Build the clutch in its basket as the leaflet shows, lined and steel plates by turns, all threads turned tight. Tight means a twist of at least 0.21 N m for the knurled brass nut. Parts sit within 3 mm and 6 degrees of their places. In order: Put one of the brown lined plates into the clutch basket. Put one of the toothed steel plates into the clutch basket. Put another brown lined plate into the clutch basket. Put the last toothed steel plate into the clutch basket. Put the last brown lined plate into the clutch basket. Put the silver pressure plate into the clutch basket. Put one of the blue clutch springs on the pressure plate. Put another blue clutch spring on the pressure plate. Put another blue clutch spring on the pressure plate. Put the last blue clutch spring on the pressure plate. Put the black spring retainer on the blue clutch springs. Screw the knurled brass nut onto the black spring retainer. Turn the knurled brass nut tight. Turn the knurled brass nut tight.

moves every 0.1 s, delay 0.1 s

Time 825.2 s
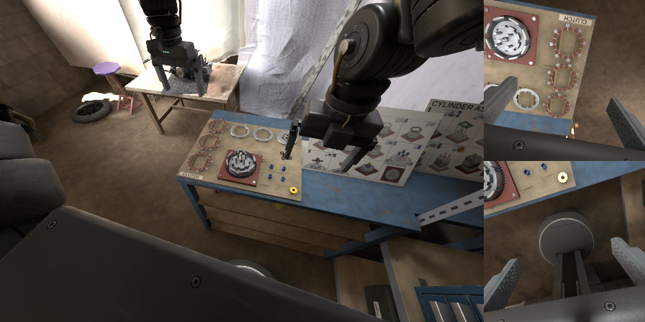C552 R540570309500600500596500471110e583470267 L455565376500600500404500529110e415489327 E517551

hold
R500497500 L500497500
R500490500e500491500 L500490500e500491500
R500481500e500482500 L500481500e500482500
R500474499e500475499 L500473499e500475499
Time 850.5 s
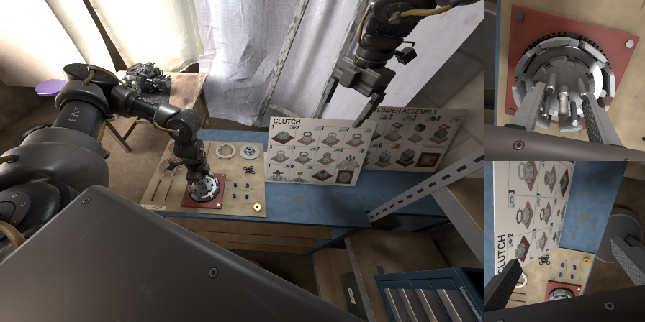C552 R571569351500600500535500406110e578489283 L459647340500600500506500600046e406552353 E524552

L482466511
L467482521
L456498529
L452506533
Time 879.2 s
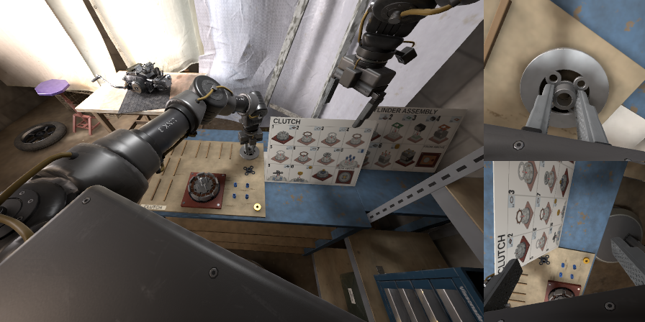C552 R570569351500600500535500406110e578489284 L511661397500600500596500527026e474561355 E524552

L498465501
L494458499
L485451500
L477450498
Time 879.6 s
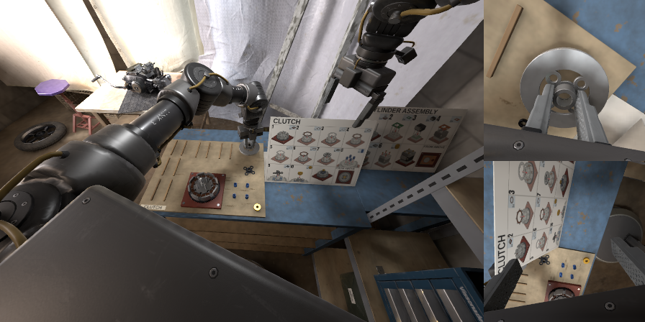C552 R570569351500600500535500406110e578489283 L510650397500600501596500527026e470553357 E524552

L468456490499502500500
L463465478499504500500
L462480465499507500500
L463491457500509500500
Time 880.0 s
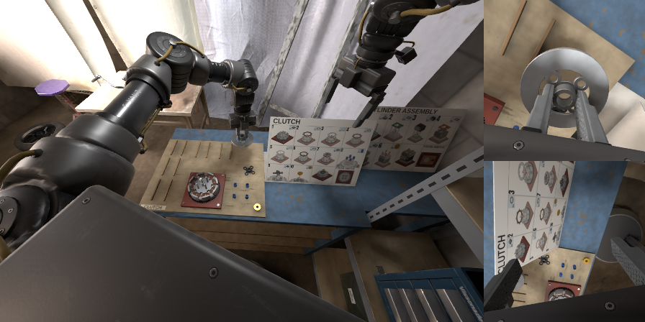C552 R570569351500600500535500406110e578489283 L499633393500600500597500525026e454539359 E524552

L464498452500510500500
L465499451499510500500
L465500451499510500500
L465501451499510500500e459497493
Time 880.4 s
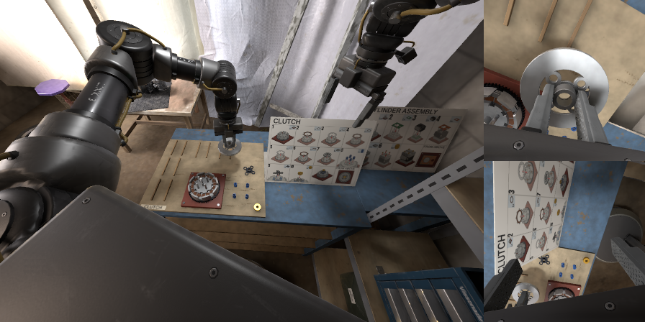C552 R571569351500600500535500406110e578489284 L485631377500600501599500513026e433535359 E524552

L464501450499510500500e462496491
L465500451499510500500
L465501451499509501500
L468500455500507501500
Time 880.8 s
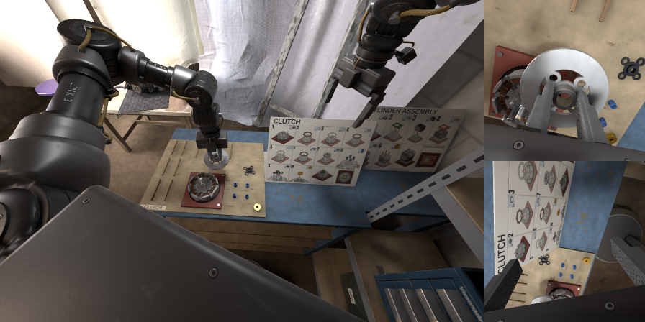C552 R570569351500600500535500406110e578489284 L472631358500600500600500500026e417534356 E524552

L472502462
L478503469499502500500
L486505480
L492507488
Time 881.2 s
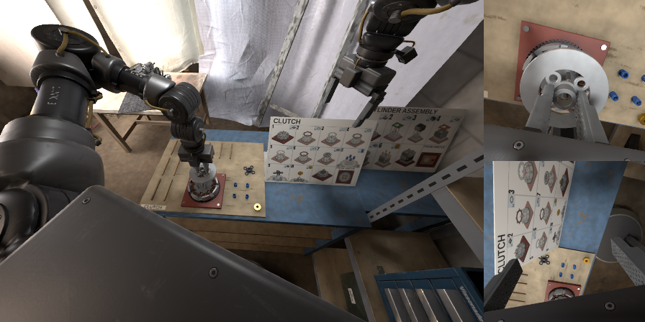C552 R571569351500600500535500406110e578489284 L461631343500600501600500493026e408535353 E524552

hold
L499502499
L500500500
hold
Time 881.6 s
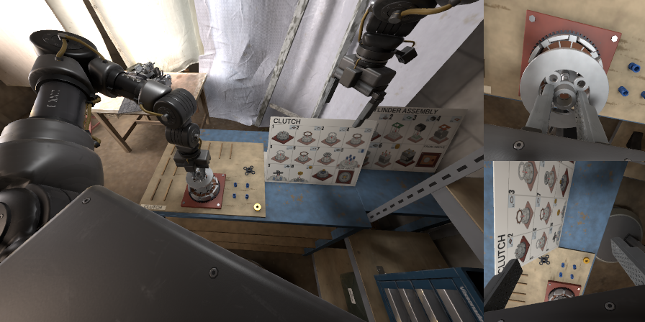C552 R570569351500600500535500406110e578489283 L458633340500600500600500493026e406537352 E524552

hold
L501505500
L501511500
L501516499e506509503
L501516500e505509503
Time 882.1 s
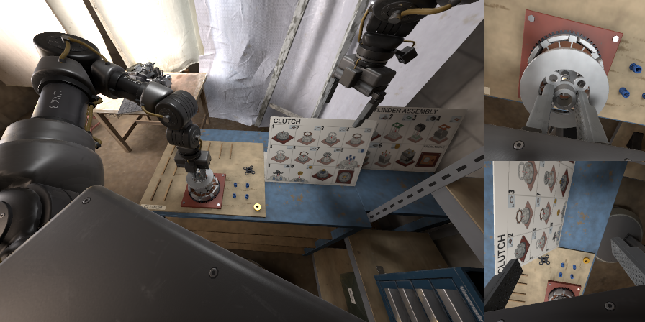C552 R570569351500600500535500406110e578489284 L459635340500600500600500493026e406538353 E524552

L500517500e505510503
L500519500
L500520499
L500519500
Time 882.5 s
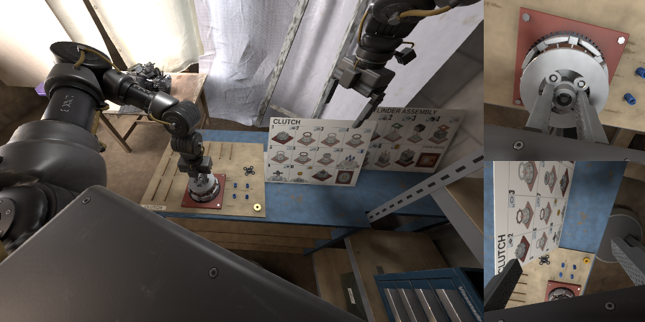C552 R571570351500600500535500406110e578489284 L459643340500600500600500493026e408543354 E524552

L500515500
L500512500
L500507499
hold
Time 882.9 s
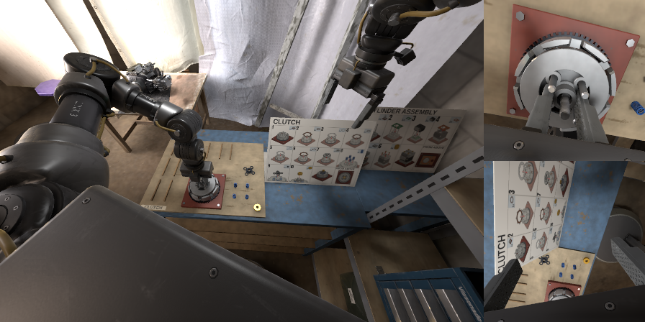C552 R570570351500600500535500406110e578489284 L459649340500600500600500493026e409548354 E524552

hold
hold
L500500500500500500510
L500500500500500500508
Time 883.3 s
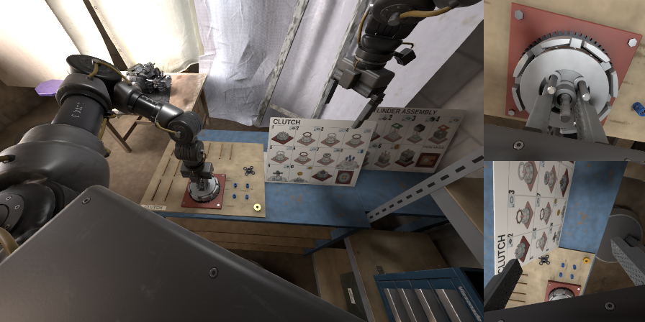C552 R570570351500600500535500406110e578489284 L459650340500600500600500493026e409549355 E524552

hold
hold
L501498500
L500488500
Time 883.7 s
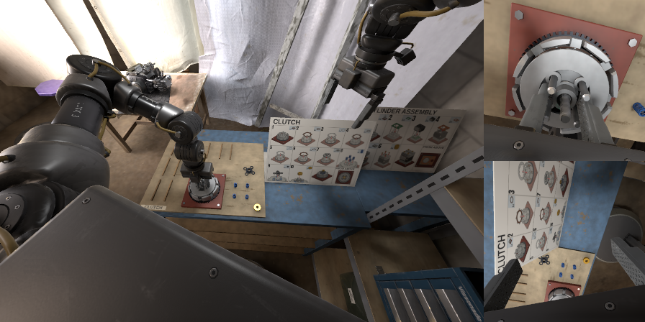C552 R570570351500600500535500406110e578489284 L459650340500600500600500493034e409549355 E524552

L501476500
L504463500
L510459501500498500494
L525473503500488500500e523476506
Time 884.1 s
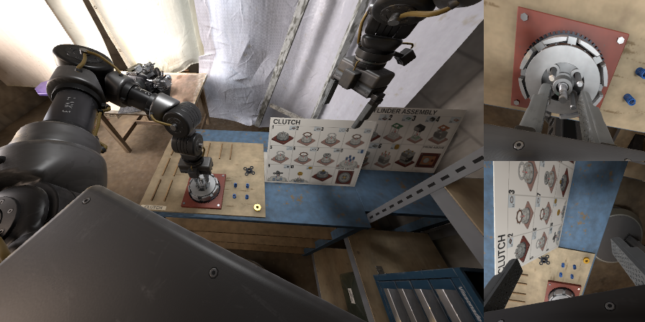C552 R571570351500600500535500406110e578489284 L460640340500600500600500493034e408544354 E524552

L540493505500477500500
L550509507500470501500
L552514507500467500500
L550516507500467500500
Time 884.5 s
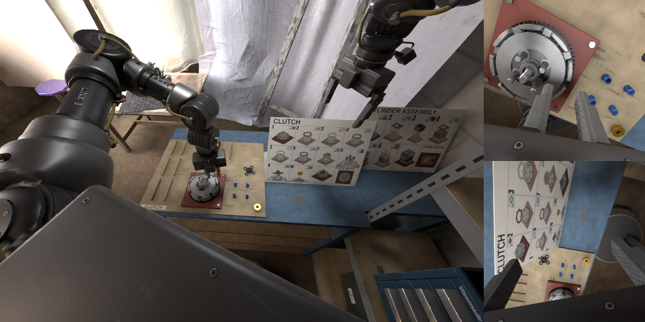C552 R570570351500600500535500406110e578489284 L475637342500600500597500522028e422538358 E524552

L546518505500467499500
L536521504500471499500
L525524503500477500500e528517502
L513521502500487500500e516513501
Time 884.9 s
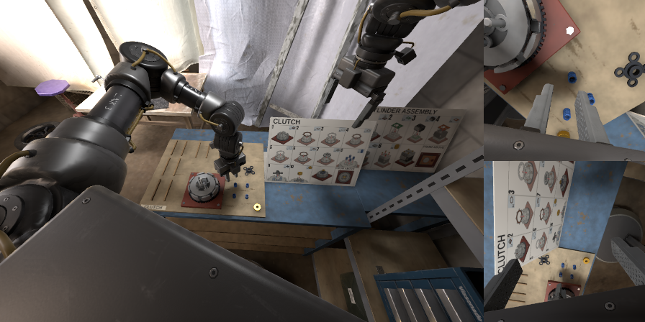C552 R570569351500600500535500406110e578489284 L491645344500600500580500560028e440544361 E524552

L506516501e509512500
hold
L500503500
hold
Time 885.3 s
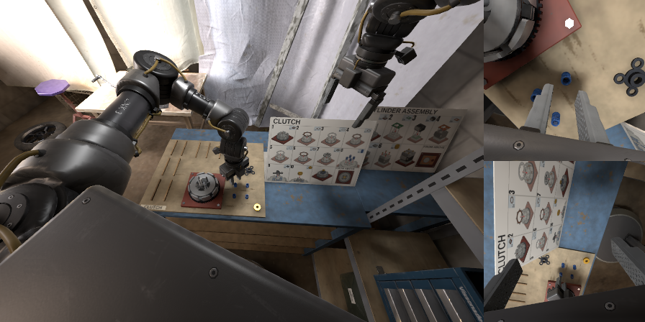C552 R570569351500600500535500406110e578489283 L493650344500600500575500566028e444549361 E524552

hold
hold
L500507501
L499514502
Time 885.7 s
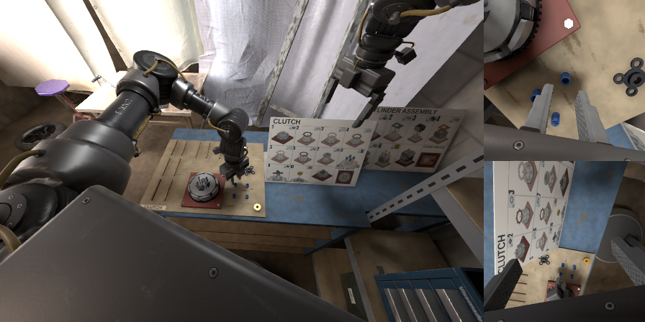C552 R570569351500600500535500406110e578489284 L493650345500600500576500566028e444549361 E524552

L499522502
L499524501
L500522501
L500516500
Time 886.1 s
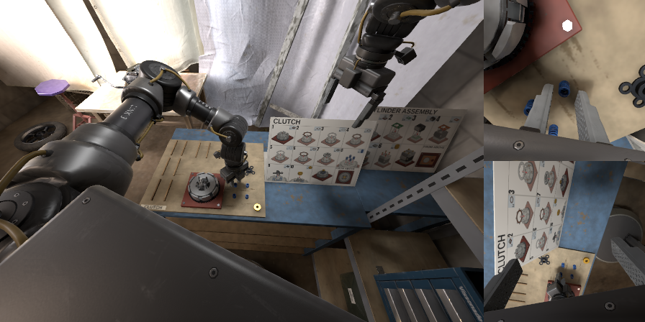C552 R570569351500600500535500406110e578489284 L493659345500600500576500566028e445555361 E524552

L500509500
hold
hold
hold
L500499500501500500472
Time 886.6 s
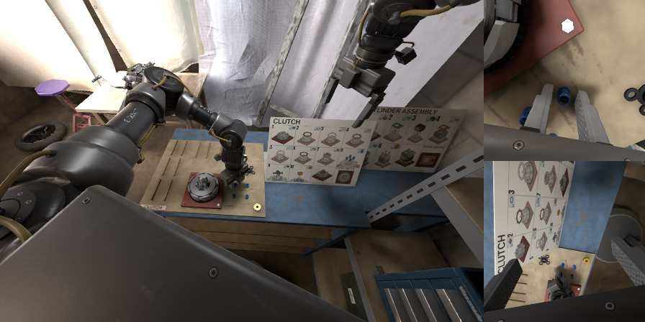C552 R571569351500600500535500406110e578489284 L493662346500600500576500566028e445558361 E524552

hold
hold
hold
hold
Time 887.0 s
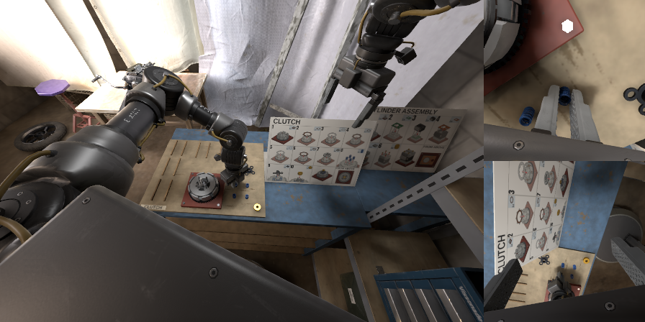C552 R570569351500600500535500406110e578489284 L493662346500600501576500565014e445558361 E524552

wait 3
L500490500
L500478500
L500462500e495470502
L497453499e493463500
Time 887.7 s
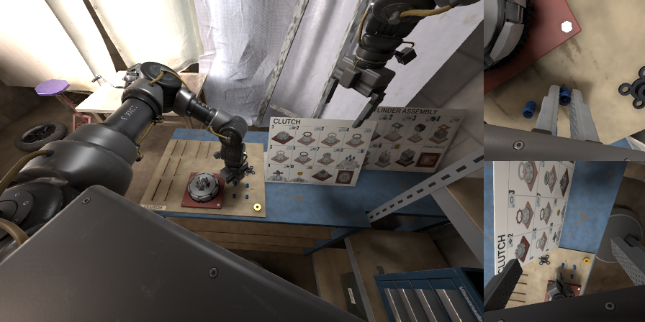C552 R570569351500600500535500406110e578489283 L493656346500600501576499566014e444555361 E524552

L487447499e480458499
L473450498e467461496
L457462498e452471493
L445478498e441484490
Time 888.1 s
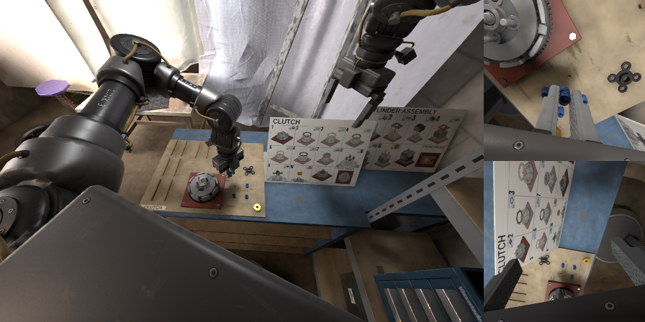C552 R570569351500600500535500406110e577489284 L486637345500600501576499565014e437541360 E524552

L439490498e437494486
L440498498e437500483
L448504498
L459507499
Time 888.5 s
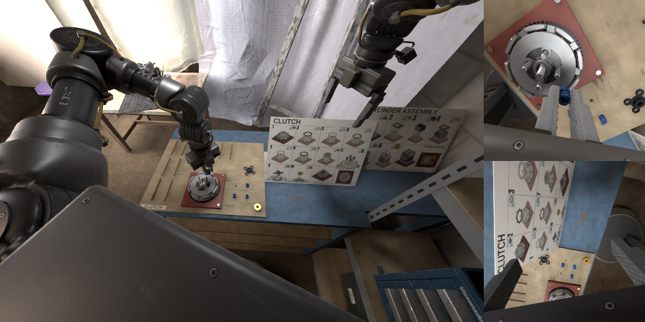C552 R571569351500600500535500406110e578489283 L464633345500600501576499566014e414536355 E524552

L475510499
L488511499
L497508500
hold
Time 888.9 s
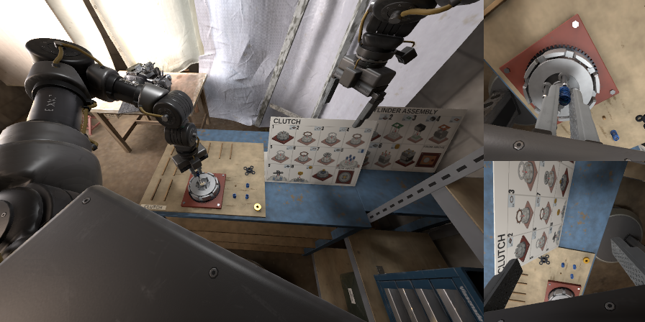C552 R571569351500600500535500406110e578489284 L455637344500600501576499565014e402540351 E524552

hold
hold
hold
L500501500
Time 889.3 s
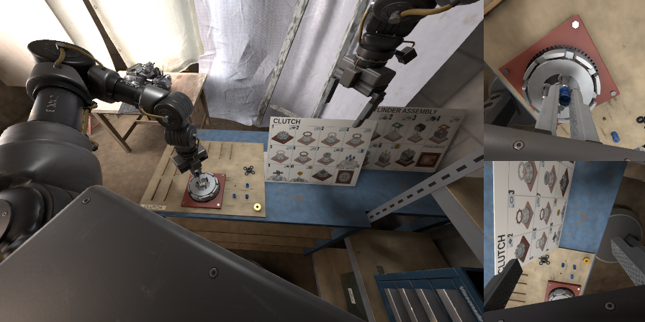C552 R571569351500600500535500406110e578489284 L455637344500600501576500566014e402541351 E524552

L500503501
L500507501
L500510500
L500512500
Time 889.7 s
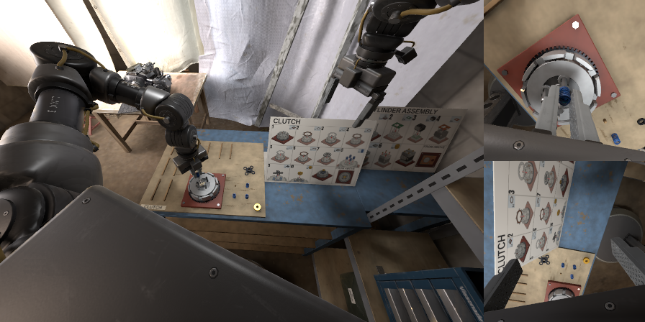C552 R570569351500600500535500406110e578489283 L455639345500600501576500566014e402541351 E524552

L500513500
L500513500
L500513500
L500511500
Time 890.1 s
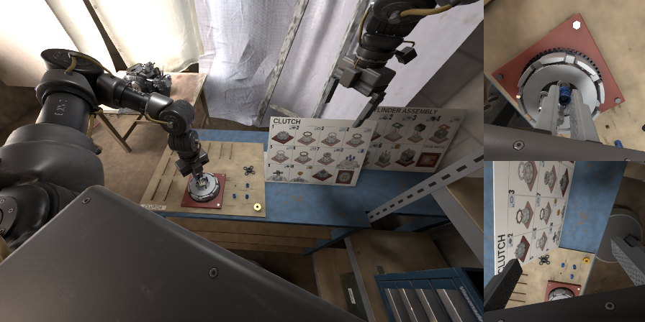C552 R570569351500600500535500406110e578489283 L455644345500600501576500566014e403545352 E524552

L500509500
L500506499
hold
hold
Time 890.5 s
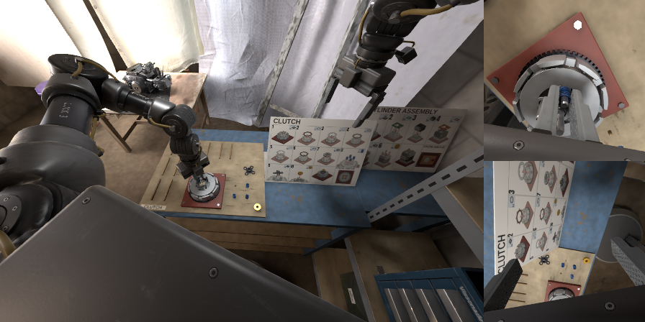C552 R570569351500600500535500406110e578489283 L455648345500600501576500566014e403548352 E524552

L500500500
hold
L500500500499500500510
L500500500499500500506
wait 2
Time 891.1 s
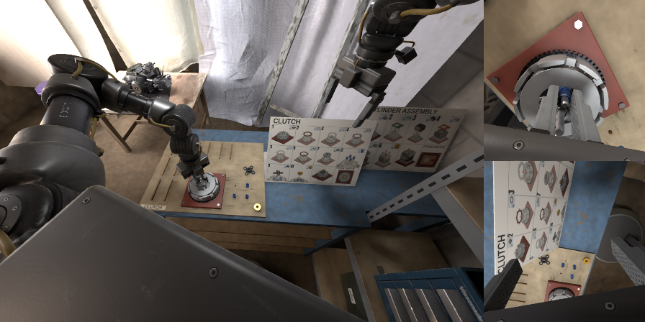C552 R570569351500600500535500406110e578489284 L455648345500600500576500565023e403548352 E524552

L500494500
L500483500e500485499
L504471498e501478499
L510463496e508473501
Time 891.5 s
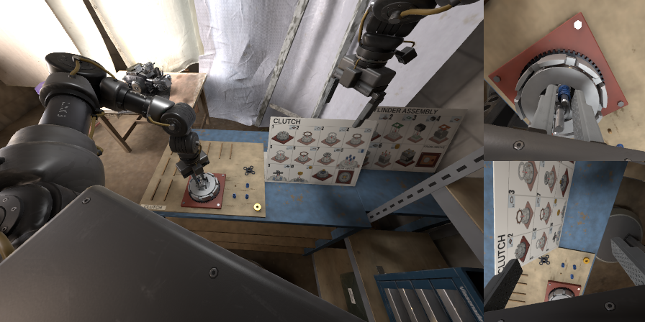C552 R571569351500600500535500406110e578489283 L455645345500600500576500566020e403546352 E524552

L523471491500500500509
L539489487
L550507482
L556513481
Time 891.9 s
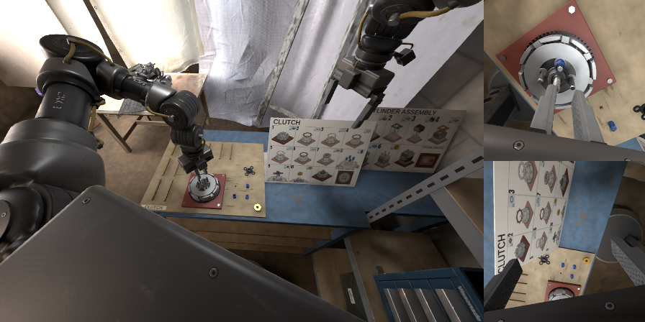C552 R571570351500600500535500406110e578489284 L463636342500600500575500566027e411539355 E524552

L554515481e572510513
L552516481
L542519484
L532522488
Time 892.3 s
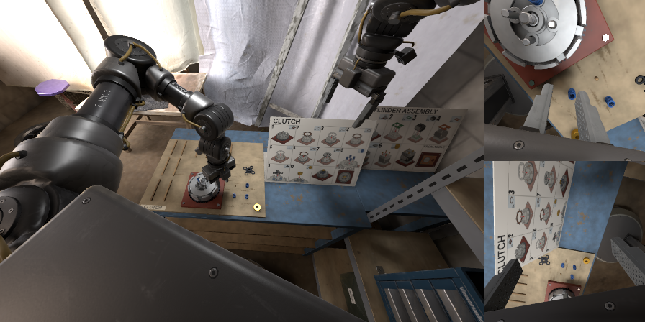C552 R570569351500600500535500406110e577489283 L483640334500600500576500566029e437542360 E524552

L518523493500499500500
L508519497
L502512499
hold
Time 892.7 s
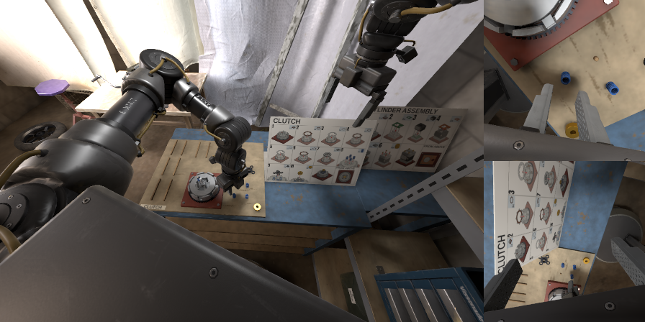C552 R570569351500600500535500406110e577489283 L492648331500600500575500566029e449549361 E524552

hold
hold
hold
L500507502
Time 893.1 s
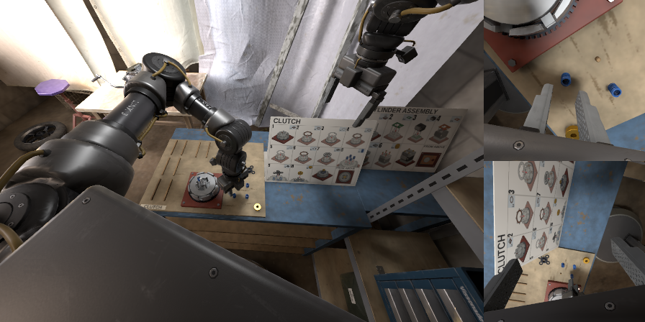C552 R570569351500600500535500406110e578489284 L492650331500600500575500566029e449550361 E524552

L500515503
L499522502
L500523501
L500521500
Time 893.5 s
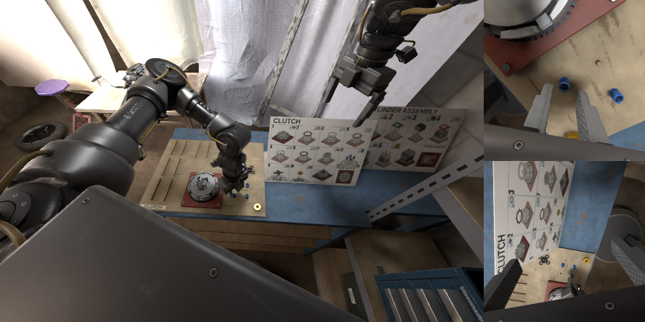C552 R570569351500600500535500406110e578489283 L492655332500600500575500566029e449554361 E524552

L500516500
L500509500
hold
hold
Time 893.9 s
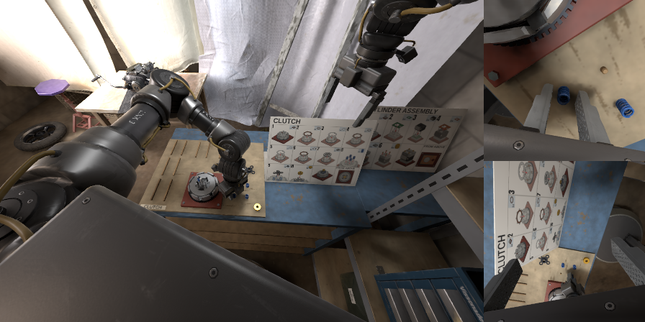C552 R570569351500600500535500406110e578489283 L492661332500600500575500566029e449560360 E524552

hold
L500499500500500500471
hold
L500500500
hold
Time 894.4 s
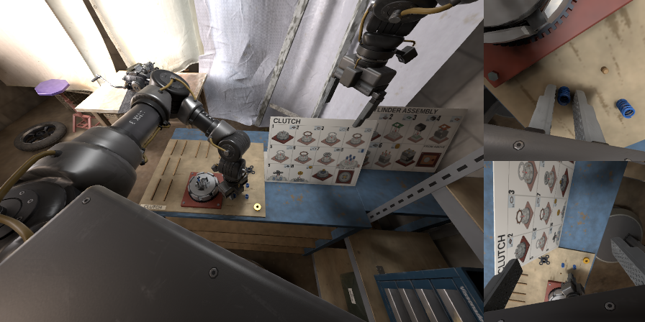C552 R570569351500600500535500406110e578489283 L492661332500600500575500566016e449560360 E524552

hold
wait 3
L500491500e500491501
L500481500e499482502
L500468500e499472502
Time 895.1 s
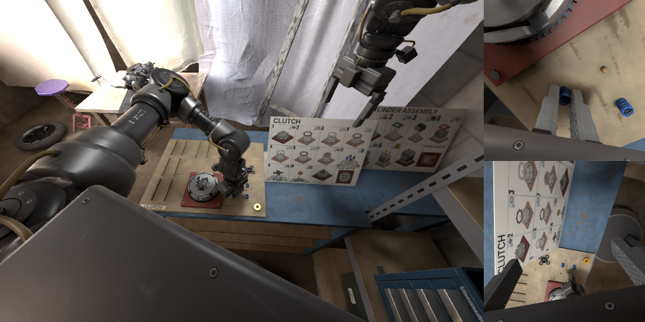C552 R570569351500600500535500406110e578489283 L492659332500600500575500566014e449559360 E524552

L498460500e497466501
L492453501
L484451502500501500500
L469459504
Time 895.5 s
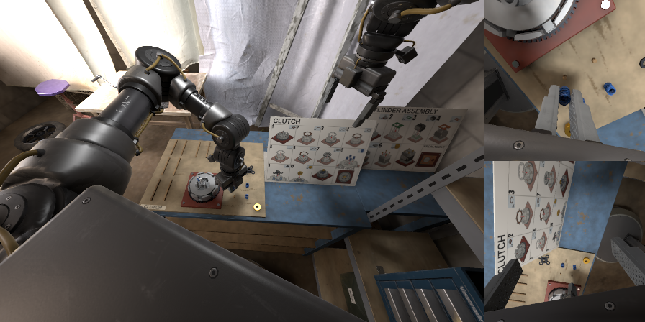C552 R570569351500600500535500406110e577489283 L490644332500600500575500566014e447547361 E524552

L457470505
L450484507
L450494507e441494490
L457503505
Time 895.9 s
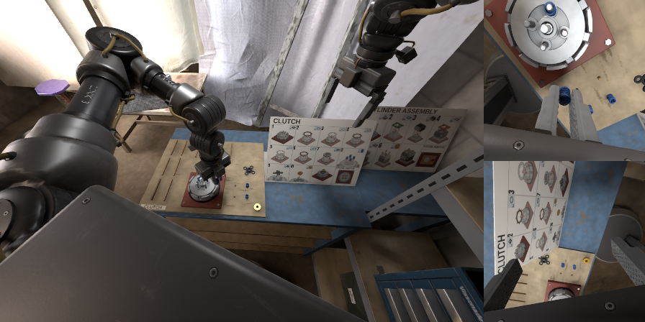C552 R571569351500600500535500406110e578489284 L474633334500600500576500566014e429537359 E524552

L468508504
L481511502
L491510502
L498506501
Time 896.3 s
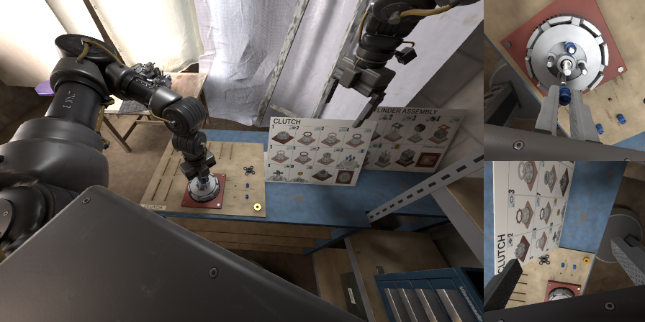C552 R571569351500600500535500406110e578489284 L463637336500600500576500566014e413539356 E524552

L500503500
hold
hold
hold
L500501499
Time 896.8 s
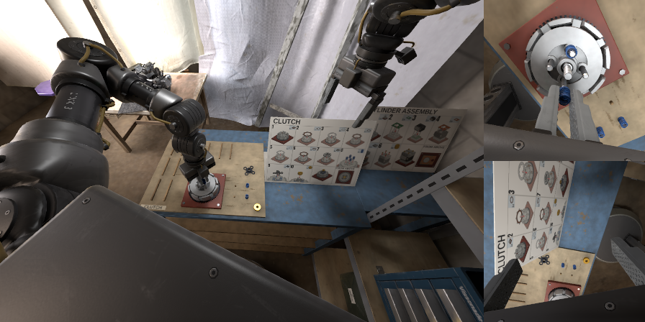C552 R571569351500600500535500406110e578489284 L463638336500600500576500566014e412541355 E524552

L501503498
L501507498
L500510499
L499512500
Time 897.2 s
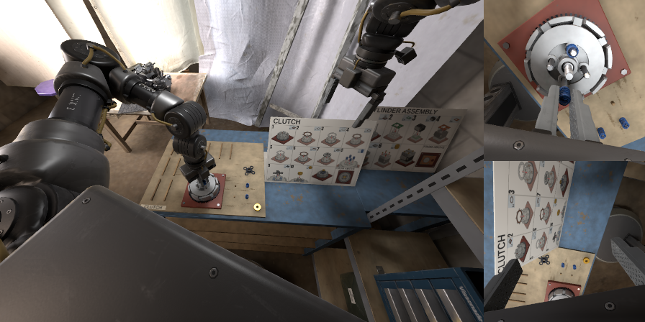C552 R570569351500600500535500406110e578489284 L463639336500600500576500565014e413542356 E524552

L499513500
L500513500
L500513500
L500511500
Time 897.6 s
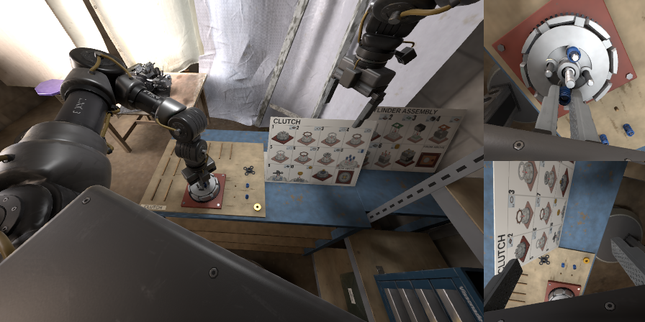C552 R570569351500600500535500406110e578489284 L463644336500600500576500565014e413546356 E524552

L500510500
hold
hold
hold
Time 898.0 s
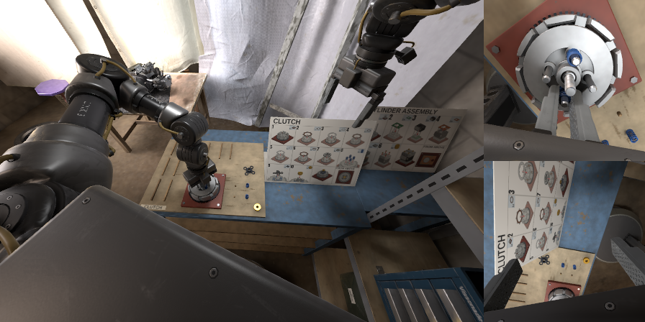C552 R570569351500600500535500406110e578489284 L463648336500600500576500566014e414549356 E524552

L500500499500500500510
L500500499500500500506
hold
L500500500
L500498500
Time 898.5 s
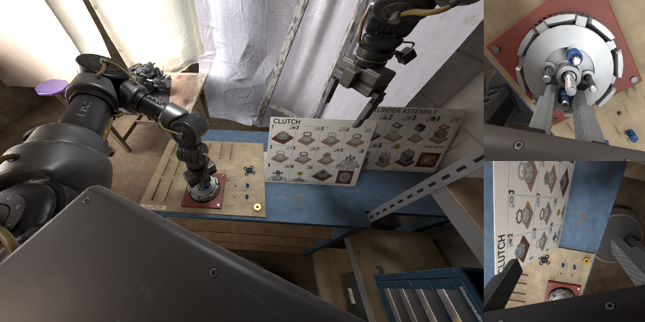C552 R570569351500600500535500406110e578489284 L463648336500600500576500566020e414549356 E524552

L500489500
L501477500
L507467499500501500500e506471500
L514464498500504500509
